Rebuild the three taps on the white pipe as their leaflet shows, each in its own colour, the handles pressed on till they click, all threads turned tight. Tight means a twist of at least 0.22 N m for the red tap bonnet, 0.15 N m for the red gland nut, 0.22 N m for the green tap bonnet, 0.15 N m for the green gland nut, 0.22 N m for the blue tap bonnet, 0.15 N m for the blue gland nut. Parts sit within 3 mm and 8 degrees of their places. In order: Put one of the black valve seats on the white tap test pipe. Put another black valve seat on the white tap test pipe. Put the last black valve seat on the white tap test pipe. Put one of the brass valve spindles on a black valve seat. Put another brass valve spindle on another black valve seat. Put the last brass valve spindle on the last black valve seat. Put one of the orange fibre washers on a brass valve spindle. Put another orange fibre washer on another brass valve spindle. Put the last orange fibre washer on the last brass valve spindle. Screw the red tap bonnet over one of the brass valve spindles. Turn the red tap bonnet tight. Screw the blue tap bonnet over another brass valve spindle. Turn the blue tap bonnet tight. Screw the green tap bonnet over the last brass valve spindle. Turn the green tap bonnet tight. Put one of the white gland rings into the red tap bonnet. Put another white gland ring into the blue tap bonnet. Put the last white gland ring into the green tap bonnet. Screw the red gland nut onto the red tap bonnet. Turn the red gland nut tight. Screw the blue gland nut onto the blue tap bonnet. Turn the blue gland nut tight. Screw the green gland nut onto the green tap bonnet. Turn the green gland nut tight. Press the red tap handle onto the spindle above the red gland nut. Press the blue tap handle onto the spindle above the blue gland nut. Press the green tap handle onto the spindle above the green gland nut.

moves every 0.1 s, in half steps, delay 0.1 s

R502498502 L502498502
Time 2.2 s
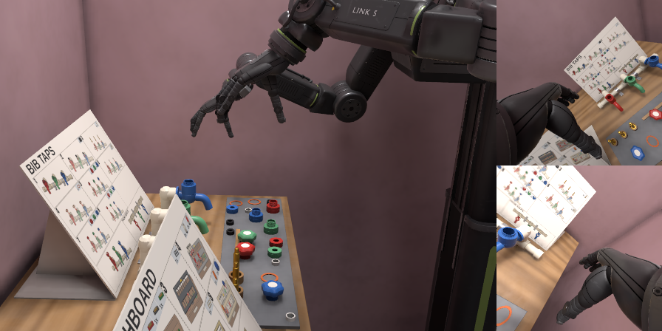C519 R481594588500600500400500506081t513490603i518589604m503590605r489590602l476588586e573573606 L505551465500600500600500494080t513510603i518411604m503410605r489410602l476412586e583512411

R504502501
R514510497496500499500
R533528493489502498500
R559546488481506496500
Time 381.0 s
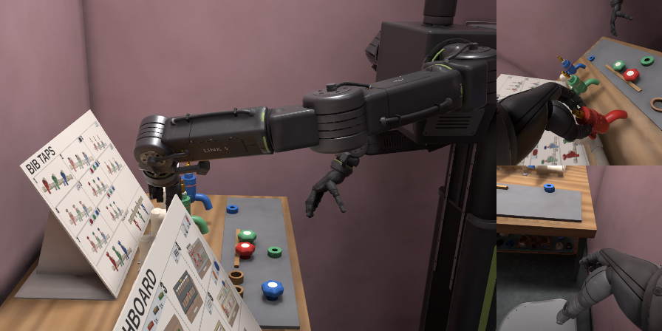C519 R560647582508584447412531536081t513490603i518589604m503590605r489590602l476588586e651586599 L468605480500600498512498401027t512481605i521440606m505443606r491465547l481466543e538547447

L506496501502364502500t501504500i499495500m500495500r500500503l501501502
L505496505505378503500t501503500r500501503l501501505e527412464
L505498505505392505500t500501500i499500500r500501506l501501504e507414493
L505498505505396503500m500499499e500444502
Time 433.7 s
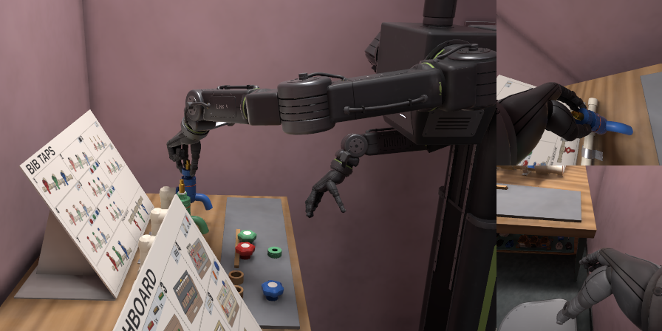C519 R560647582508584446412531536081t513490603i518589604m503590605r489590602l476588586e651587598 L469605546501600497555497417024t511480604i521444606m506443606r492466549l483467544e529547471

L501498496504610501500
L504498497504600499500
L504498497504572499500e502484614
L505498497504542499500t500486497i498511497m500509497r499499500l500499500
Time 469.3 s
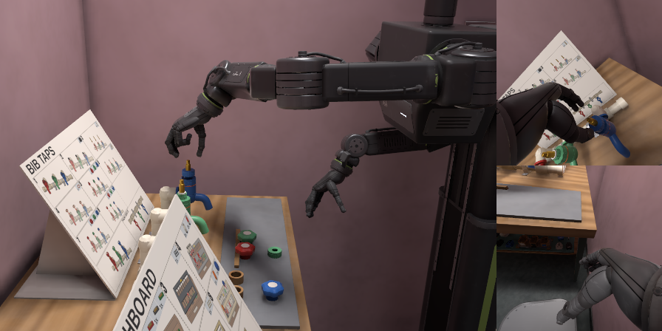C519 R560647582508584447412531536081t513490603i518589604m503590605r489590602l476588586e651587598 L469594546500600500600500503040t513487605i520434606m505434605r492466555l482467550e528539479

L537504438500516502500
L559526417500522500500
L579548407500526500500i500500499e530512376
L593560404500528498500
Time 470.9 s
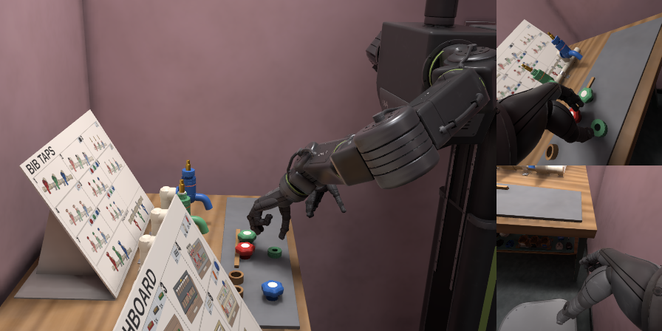C519 R560646582508584447412531536081t513490603i518589604m503590605r489590602l476588586e651587598 L518625504500600500588500452039t513487605i520435605m505434605r492466555l482467550e556552426

hold
L502500502
hold
hold
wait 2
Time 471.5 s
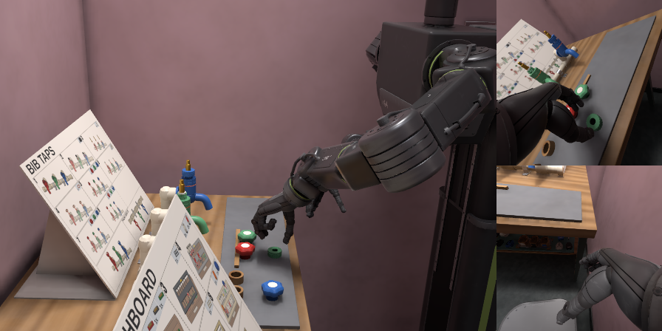C519 R560646582508584447412531536081t513490603i518589604m503590605r489590602l476588586e651587598 L520626504500600500587500451039t513487605i520435605m505434605r492466555l482467550e557552425

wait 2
L502512502
L502524502
L502538502
L502542502e496522511
L502538502
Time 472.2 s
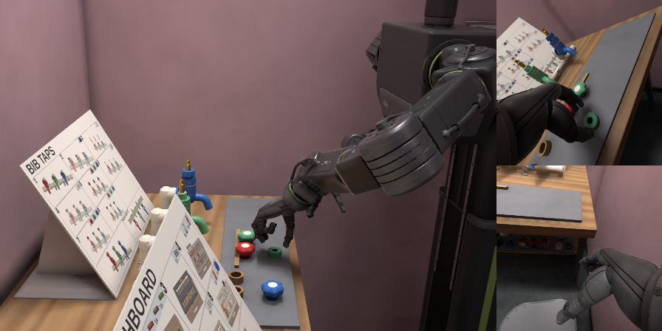C519 R560646582508584447412531536081t513490603i518589604m503590605r489590602l476588586e651587598 L520630504500600500587500451039t513487605i520435605m505434605r492466555l482467550e557554426

L502528502
L502518500
hold
L500502500
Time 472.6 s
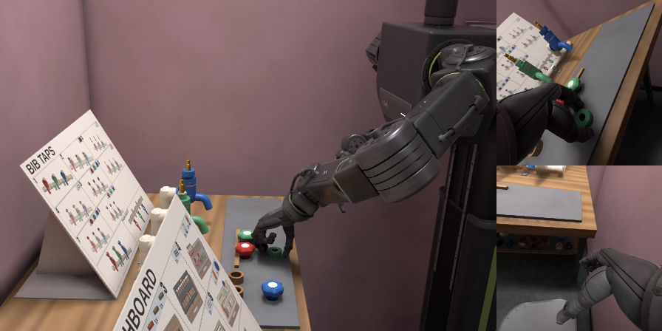C519 R560646582508584447412531536081t513490603i518589604m503590605r489590602l476588586e651587598 L520635504500600500587500451039t513487605i520435605m505434605r492466555l482467550e557557427

Lt500497499i500502500m500503500
Lt500495499i500505500m500505500
Lt500495500
Lt500496500i500504500m500505500
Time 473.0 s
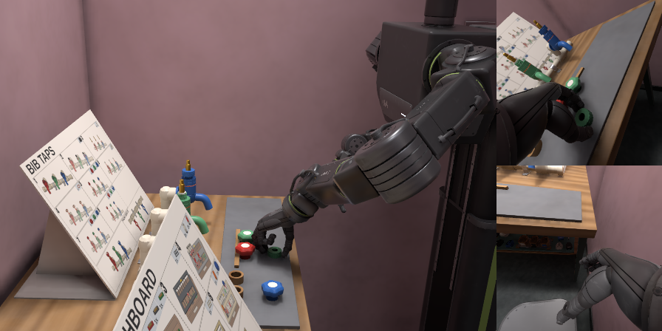C519 R560646582508584447412531536081t513490603i518589604m503590605r489590602l476588586e651587598 L520635504500600500587500451033t513483604i520438605m505437605r492466555l482467550e557557427

Lt500497500i500504500m500505500
Lt500496500i500504500m500505500
Li500504500m500505500
Lt500501500i500499500m500505500
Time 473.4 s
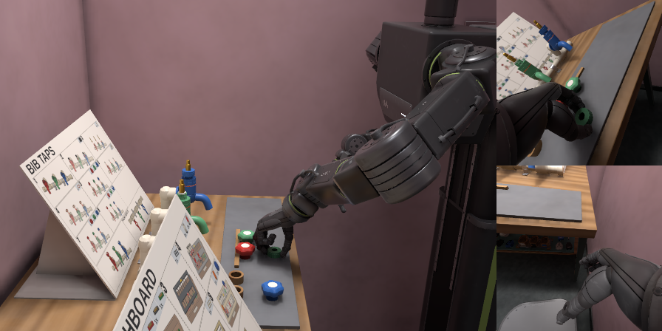C519 R560646582508584447412531536081t513490603i518589604m503590605r489590602l476588586e651587598 L520635504500600500587500451027t513481605i520442605m505442605r492466555l482467550e557557427

Lt500498500i500501500m500501500
Lt500491498i500503499m500503498r500500499l500500499
Lt501483496i499507498m500506497r500500497l501500498
Lt501481495i499509498m500508497
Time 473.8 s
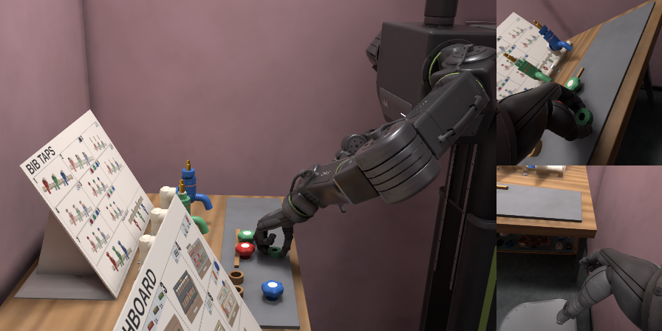C519 R560646582508584447412531536081t513490603i518589604m503590605r489590602l476588586e651587598 L520635504500600500587500451025t513481605i520442605m505443605r492466555l482467550e557557427

L500498502l501500498
L500486502m500508497r500500498l501500498
L500472502i499509498r500500498
L502462500t501485496i499508498m500507498r500500498l500500498
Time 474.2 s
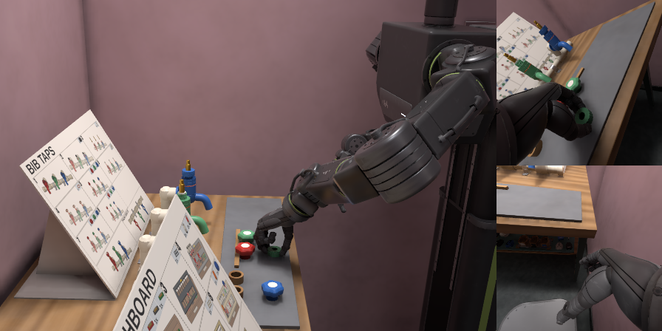C519 R560646582508584447412531536081t513490603i518589604m503590605r489590602l476588586e651587598 L520634504500600500587500451024t513479604i520442605m505443605r492466552l483467547e557557427

L502462500t501488497i499506498m500506498r500500498l500500498
L502474500r500500498
Li499506499r500500498l500500498
Lr500499498l500499498
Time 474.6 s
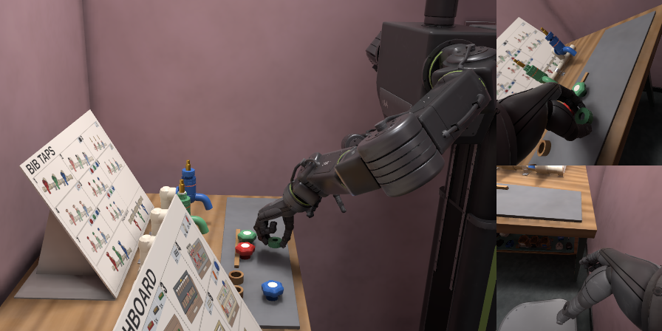C519 R560646582508584447412531536081t513490603i518589604m503590605r489590602l476588586e651587598 L520629504500600500587500451024t513480604i520442605m506443605r492466549l482467545e557554426

hold
hold
L496486503500498500500
L487470505500494500500
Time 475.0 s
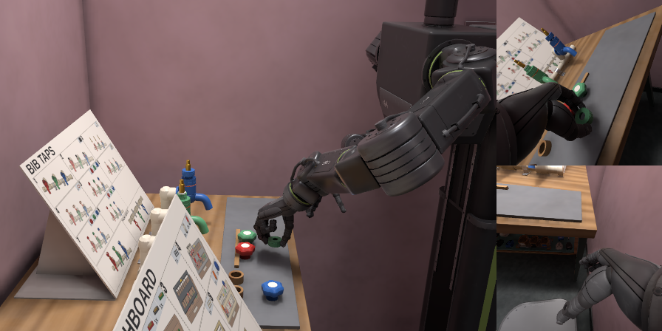C519 R560646582508584447412531536081t513490603i518589604m503590605r489590602l476588586e651587598 L520629504500600500587500451024t513480604i520442605m506443605r492465548l482466543e557554425

L467444507500490500500t502488497r500499499l500499499e481466508
L445426511500486500500e470452514
L427412514500484500500e464446522
L414408517500482500500e460444526
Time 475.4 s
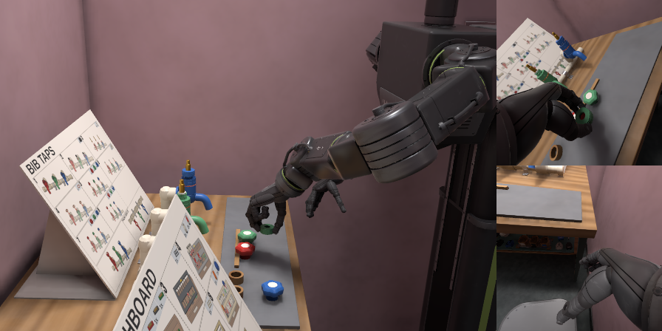C519 R560646582508584447412531536081t513490603i518589604m503590605r489590602l476588586e651587598 L514620505500600500590500456024t514480604i520442605m506443605r492465547l482465543e555549426

L406408519500480502500e458448535
L400410520498480502500e457448539
L396414521498478502500e454452548
L394418521500480500500t500487497i499507498r499499500e455456550
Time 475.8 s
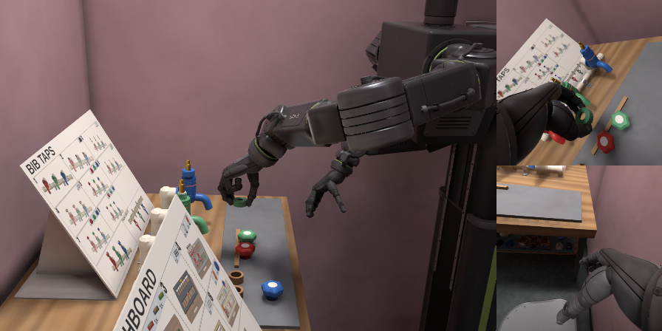C519 R560646582508584447412531536081t513490603i518589604m503590605r489590602l476588586e651587598 L498606508500600500594500466024t514480604i520442605m506443605r492464547l482465543e548541431

L392426522500480500500t500486496i499508498e458462555
L394434521500480502500t500484496i499509498m499507498e459466559
L402450518500482502500t501482495i499509497m499508497
L414466517500486502500
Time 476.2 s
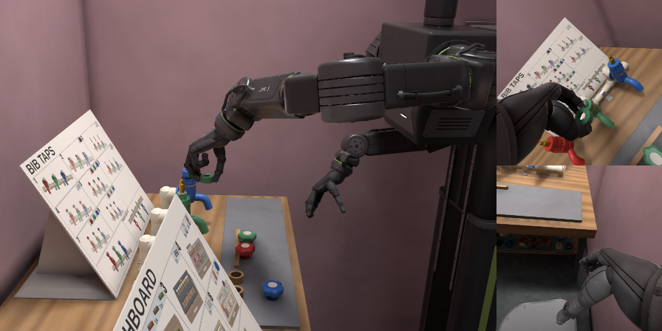C519 R560646582508584447412531536081t513490603i518589604m503590605r489590602l476588586e651587598 L481594511501600500597499477024t513479604i520442605m505443605r491464547l482465542e541534440

L435488513500490502500
L457502509498492502500i499509498
L476506505
hold
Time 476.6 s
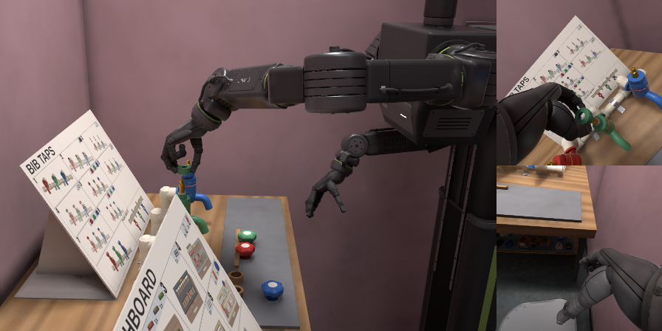C519 R560646582508584447412531536081t513490603i518589604m503590605r489590602l476588586e651587598 L470592513501600500599499483024t513479604i520442605m505444605r491464547l482465542e536533448

hold
hold
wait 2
L502512498
L502526498
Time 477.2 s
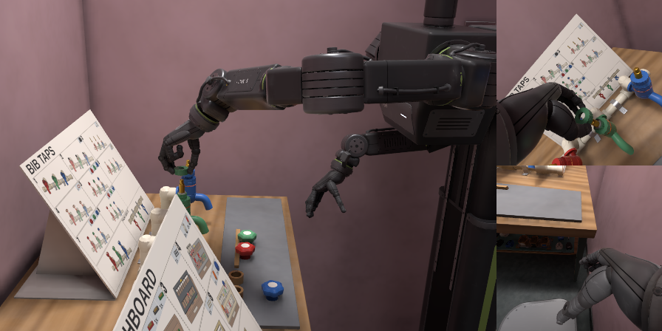C519 R560646582508584447412531536081t513490603i518589604m503590605r489590602l476588586e651587598 L469593513500600499599500484024t513479604i520442605m505444605r491464547l482465542e536533449

L502542498
L502548500
L502546500502500500500
L502536500
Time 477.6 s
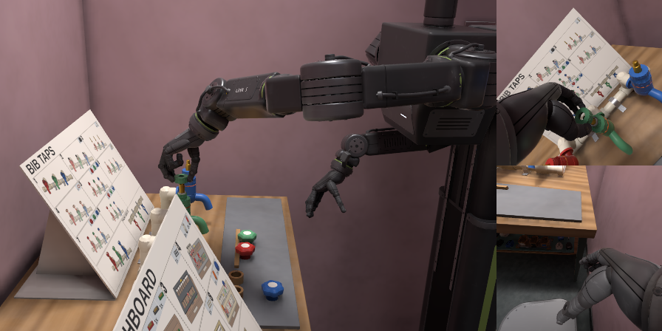C519 R560646582508584447412531536081t513490603i518589604m503590605r489590602l476588586e651587598 L469598513500600499599500484024t513479604i520442605m505444605r491464547l482465542e536537449

L504528499
L502520500
hold
hold
